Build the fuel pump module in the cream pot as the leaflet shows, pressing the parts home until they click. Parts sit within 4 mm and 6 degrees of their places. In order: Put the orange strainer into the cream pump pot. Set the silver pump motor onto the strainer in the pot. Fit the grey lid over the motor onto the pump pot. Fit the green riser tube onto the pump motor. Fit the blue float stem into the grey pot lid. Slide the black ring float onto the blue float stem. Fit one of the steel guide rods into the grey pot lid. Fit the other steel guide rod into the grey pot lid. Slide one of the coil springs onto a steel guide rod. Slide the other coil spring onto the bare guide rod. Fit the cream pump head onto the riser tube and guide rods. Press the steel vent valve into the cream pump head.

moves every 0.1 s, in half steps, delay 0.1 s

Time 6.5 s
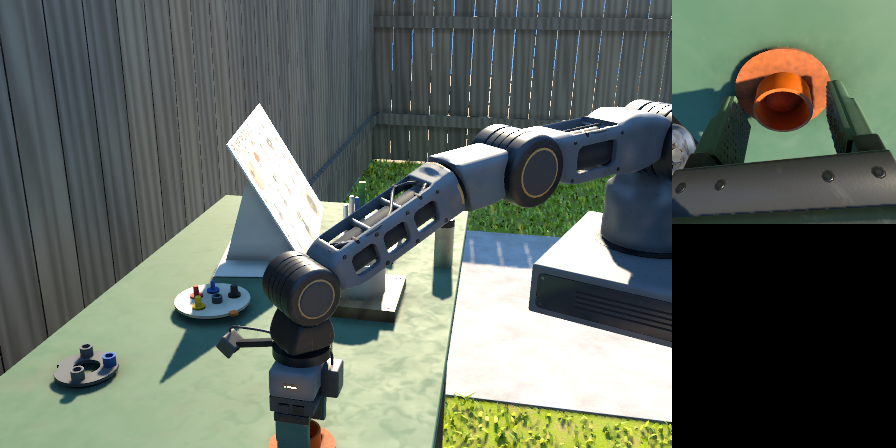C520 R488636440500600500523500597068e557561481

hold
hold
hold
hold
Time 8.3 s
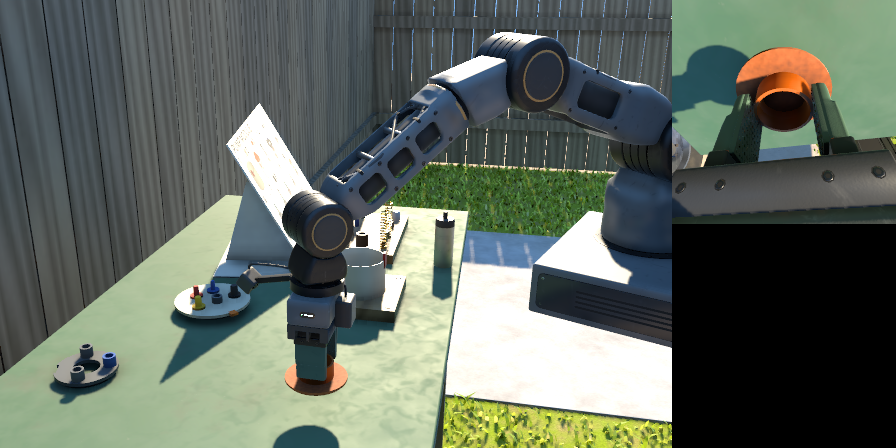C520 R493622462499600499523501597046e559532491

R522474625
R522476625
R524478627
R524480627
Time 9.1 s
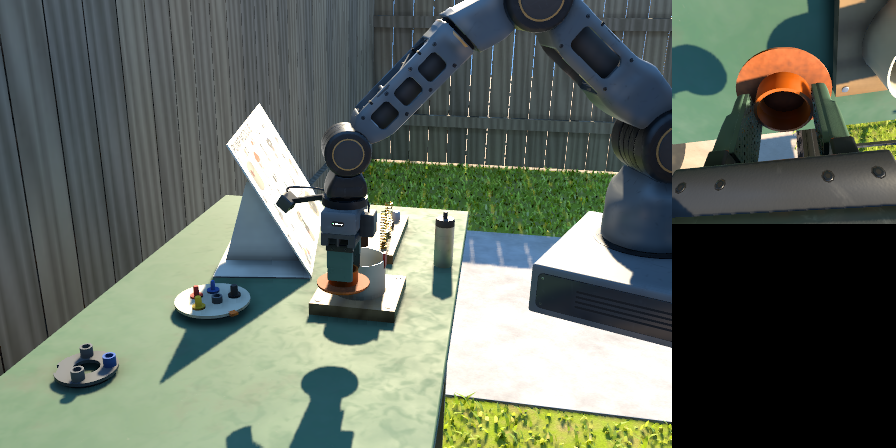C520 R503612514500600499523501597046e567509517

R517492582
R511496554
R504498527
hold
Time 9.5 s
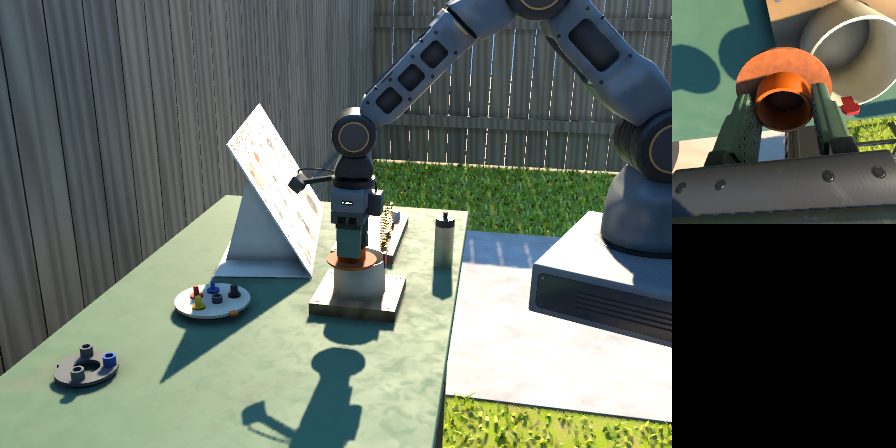C520 R506610529500600499523501597046e570505525

hold
R500502500
R502502504
R507502523
R511504545
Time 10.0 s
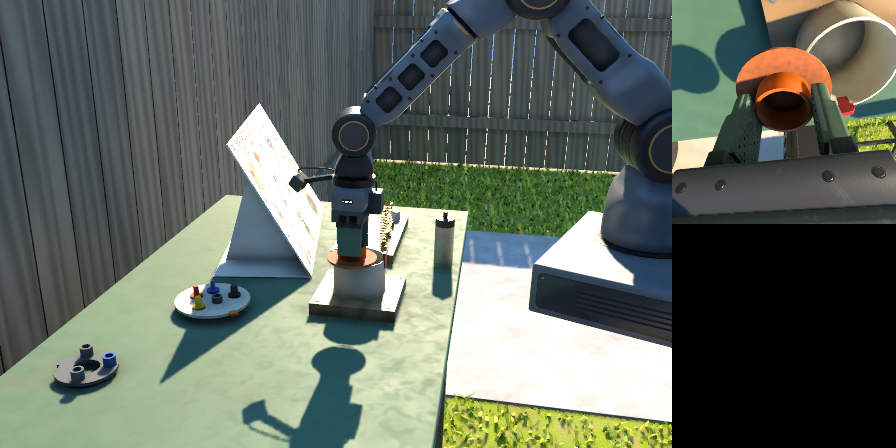C520 R506610529500600500523500597046e571505525

R516504565
R517506570
R513516551
R506528528
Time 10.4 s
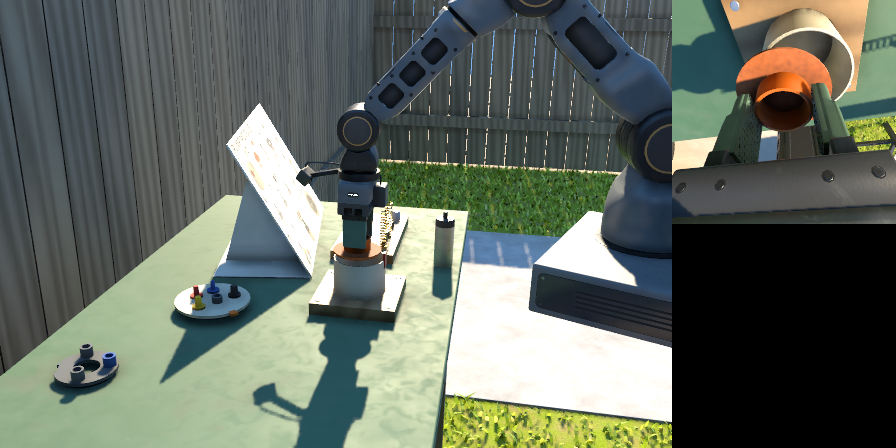C520 R509610541500600499523501597046e572505531

R502532508
R501528503
R500516500
hold
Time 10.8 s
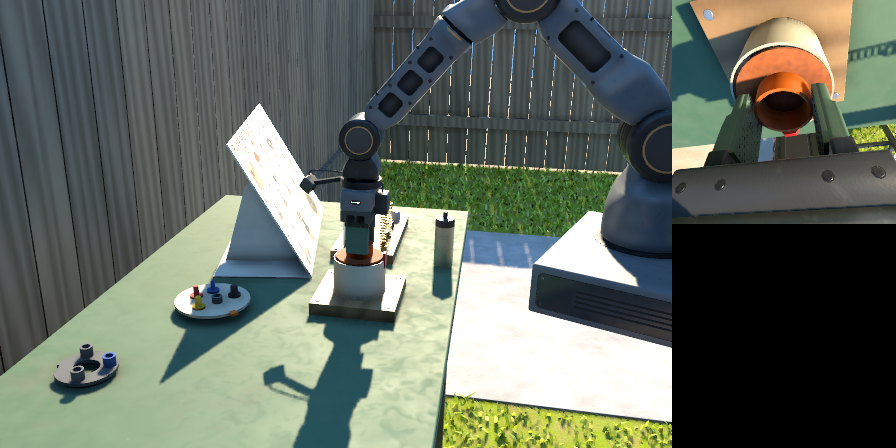C520 R510616544500600499523501597046e570507533

R500502500
hold
R500506500
R500526500
R500550500
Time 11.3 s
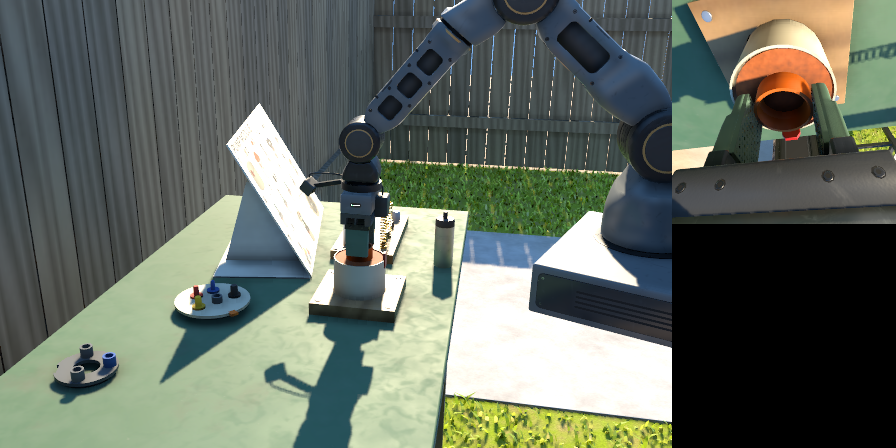C520 R510617544500600499523501597046e569508533

R500572500
R500580500
R500566500
R500544500502498501510
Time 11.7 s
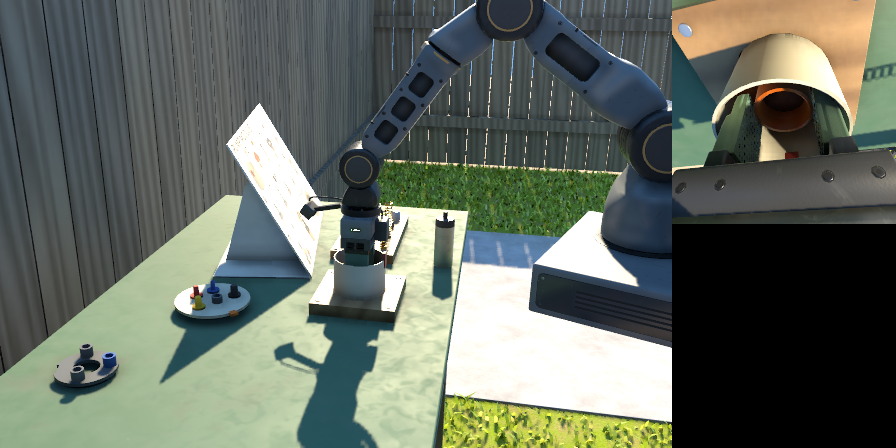C520 R510629544500600499523501597046e563515534

R500522500502500501508
R500508500500500500500
R500504500
hold
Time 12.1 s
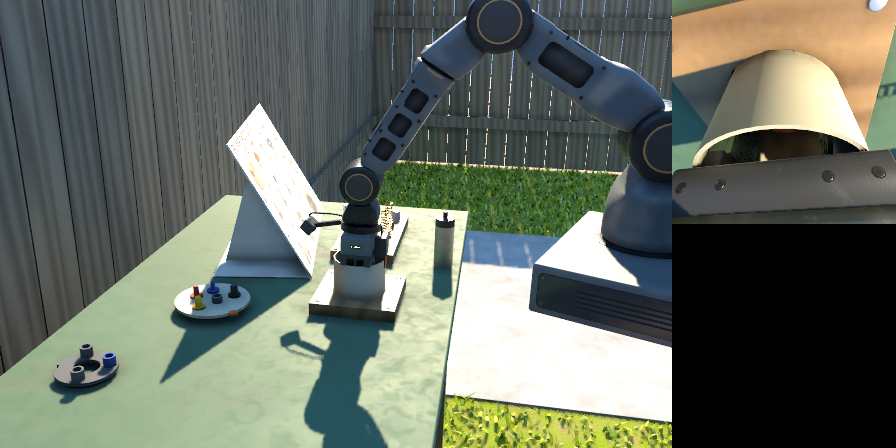C520 R510635544500600500523500597050e561518534

hold
hold
hold
hold
R502502501500500500497
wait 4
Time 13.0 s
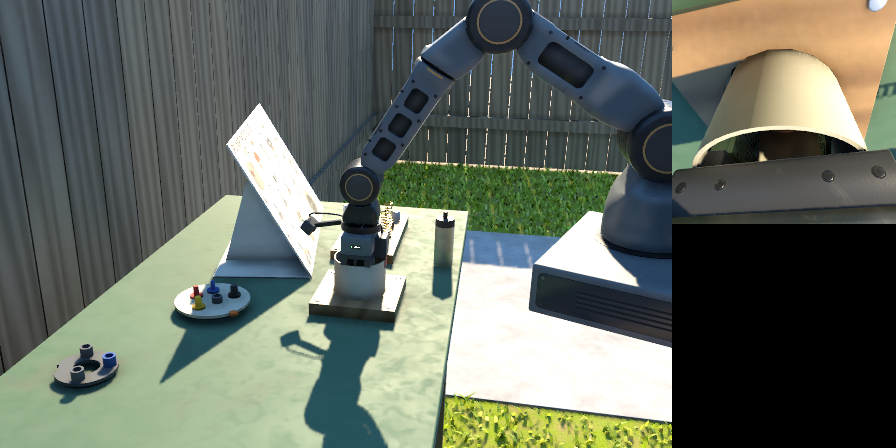C520 R510635544500600500523500597048e561518534

R500502500
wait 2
R500480500
R500456500
R500424500
R502408501
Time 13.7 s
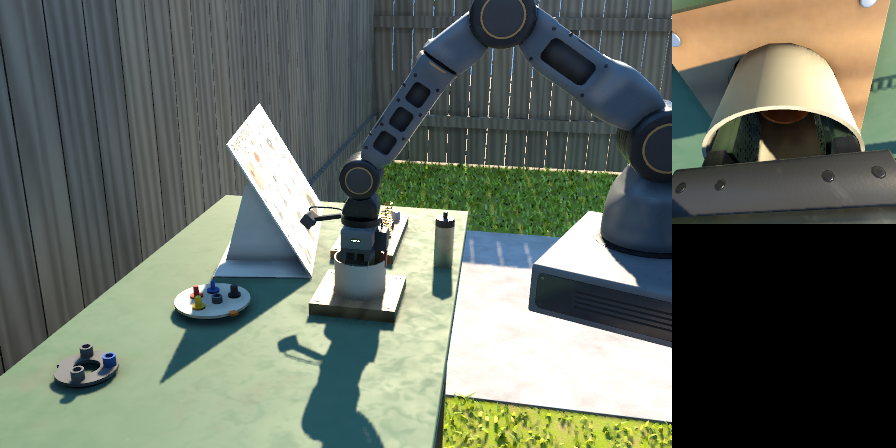C520 R510630544500600500523500597048e563515534

R503406502
R510416506
R527430524
R551442542
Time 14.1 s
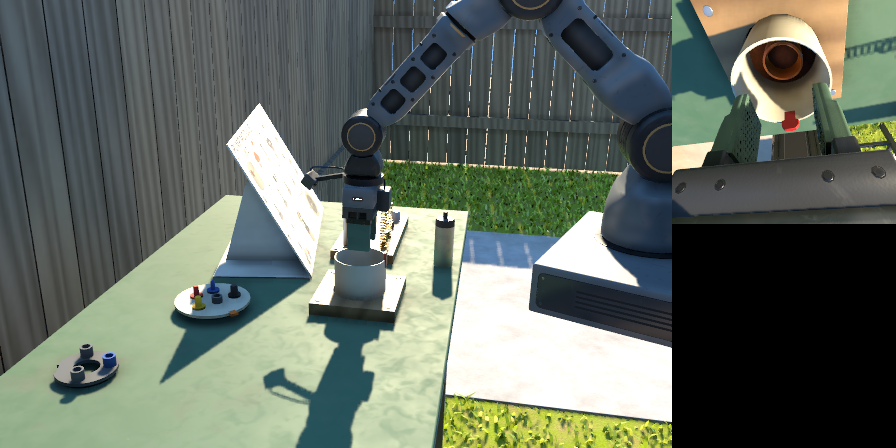C520 R511611545500600500523500597048e572505533

R575458562
R587470572
R594482576
R597492578
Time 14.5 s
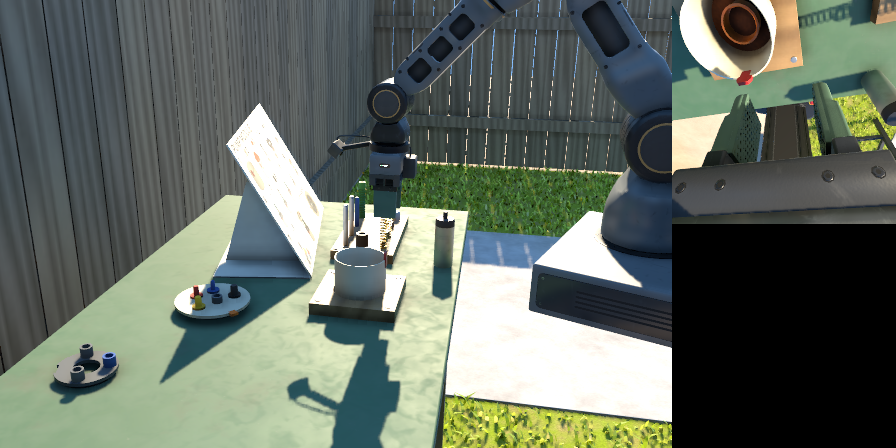C520 R525601556500600500523500597048e585496536

R597500578
R595508577
R589522573
R578532564
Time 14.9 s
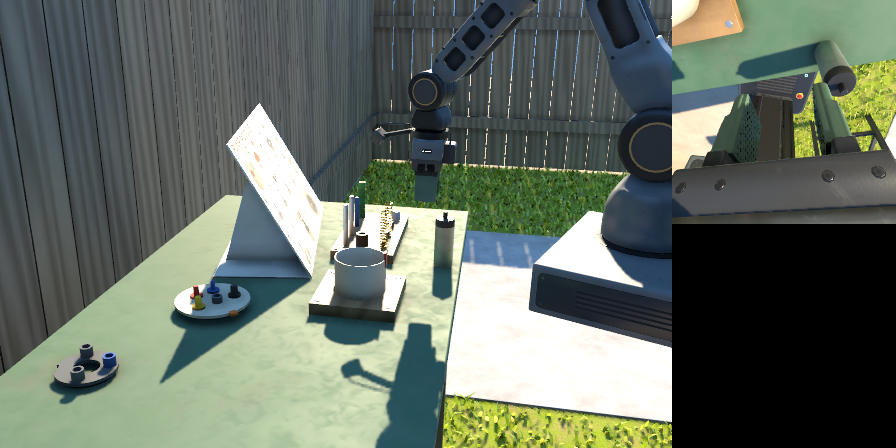C520 R545600572499600499523501597048e596491540

R555534547
R536528530
R517518514
hold
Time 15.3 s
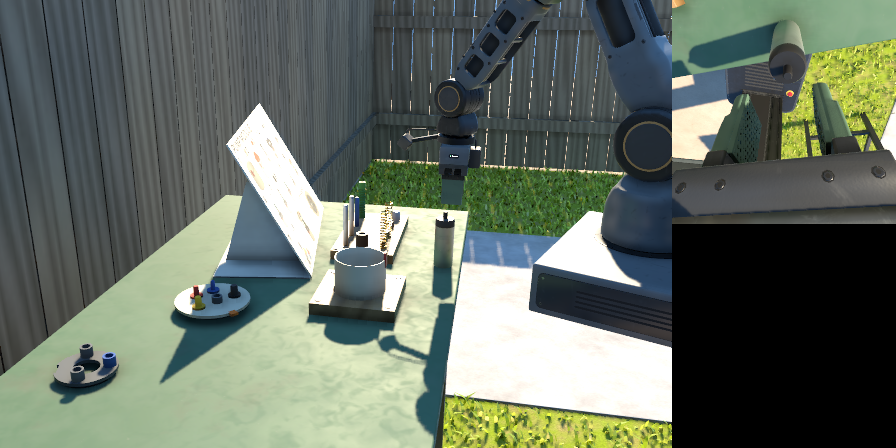C520 R557606582500600499523501597048e598492545

R502502501
R500502500
R497506501
R489520502
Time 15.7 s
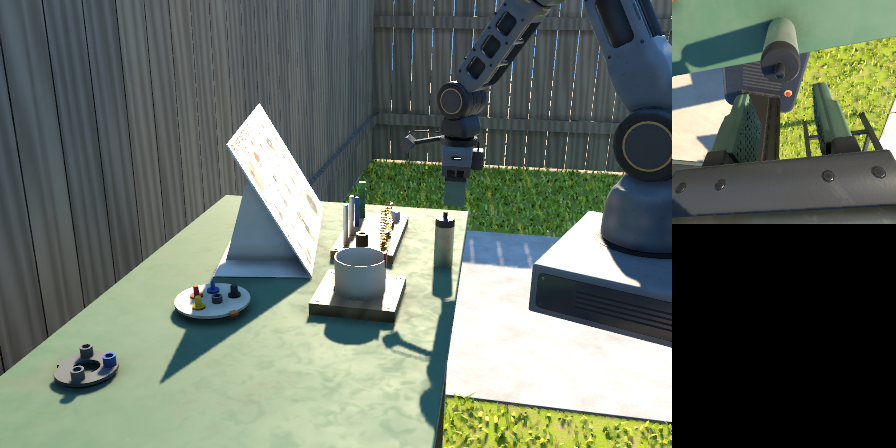C520 R558606582500600499523501597048e598492546

R481538504
R479556503
R485564502
R493558500
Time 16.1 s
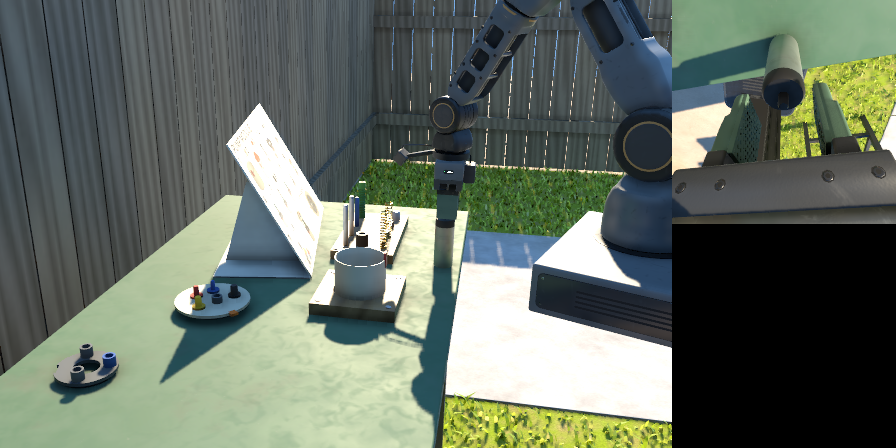C520 R554615583500600499523501597048e593496550

R497546501
R500526500
R500510500
hold
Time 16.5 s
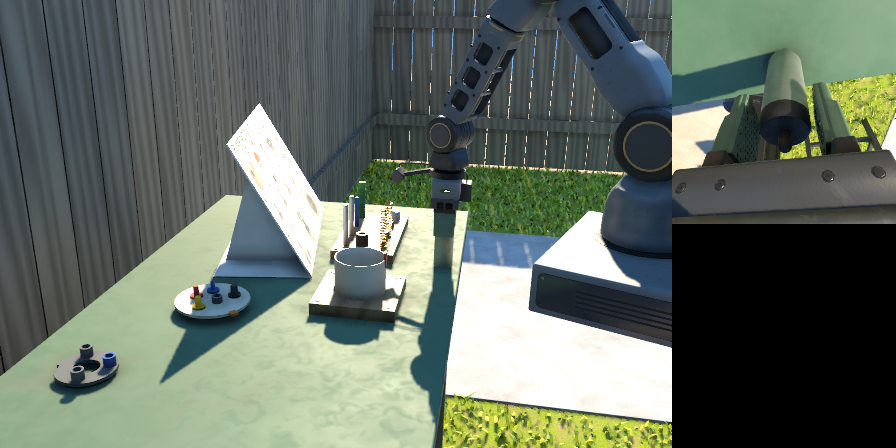C520 R554622583500600499523501597048e587501554

R500502500500500500460
R500502500500500500460
R500502500500500500460
R500502500500500500460
R500502500500500500490
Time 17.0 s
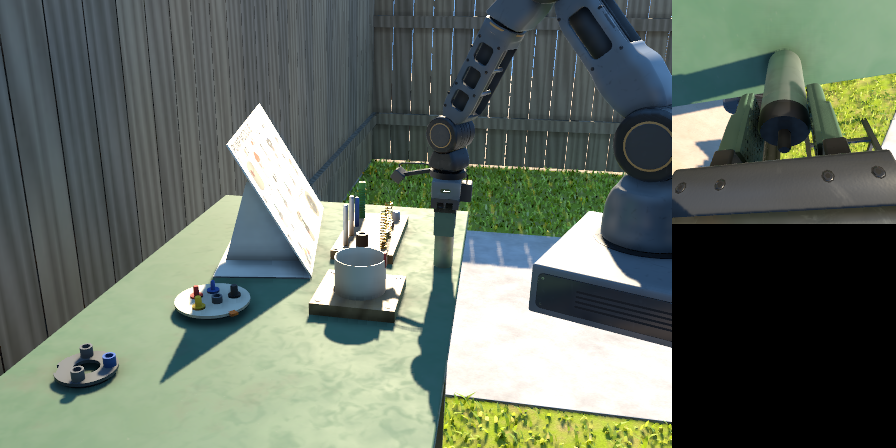C520 R554622583500600500523500597038e587501554

R500502500500500500490
R500502500500500500490
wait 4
R499482497
R494460491
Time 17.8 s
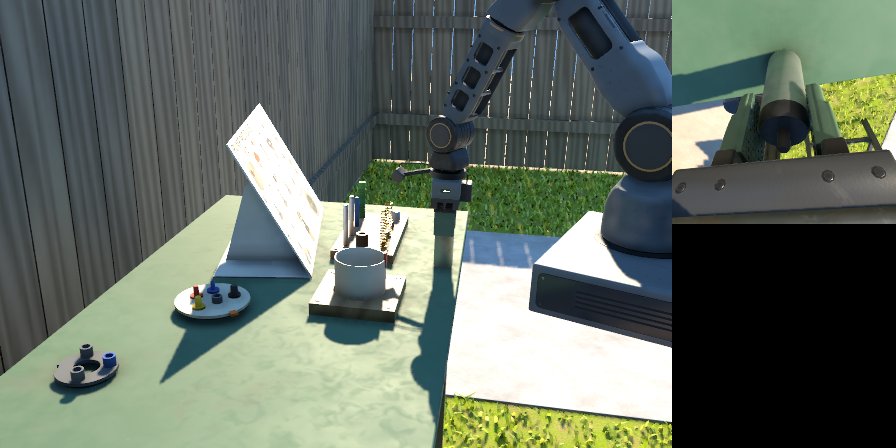C520 R554622583500600499523501597038e587501554

R476438475
R458426454
R442422442
R433426434
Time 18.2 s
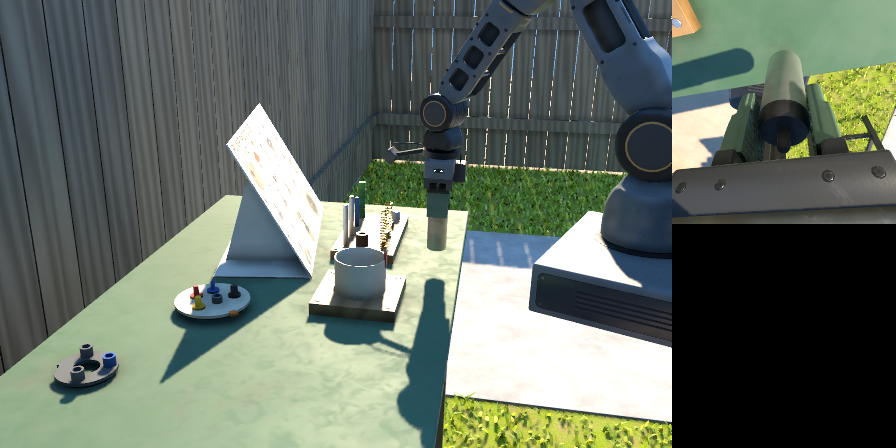C520 R548609577500600500523500597038e591495547

R426432429
R422440425
R418454420
R417470419
